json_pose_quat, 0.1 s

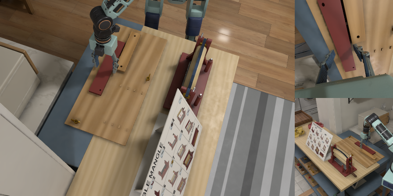R 546 -313 44, 10 -1 -100, 26 97 1, 74. Base. Camera 1169 -136 1108, -42 2 -91, -8 100 5
{"arm": {"position": [0.546, -0.313, 0.044], "rotation": [0.049, 0.129, 0.990, 0.000], "gripper": 0.074}, "base": [0.000, 0.000, 0.000]}

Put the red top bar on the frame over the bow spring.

{"arm": {"position": [0.547, -0.313, 0.036], "rotation": [0.051, 0.129, 0.990, -0.001]}}
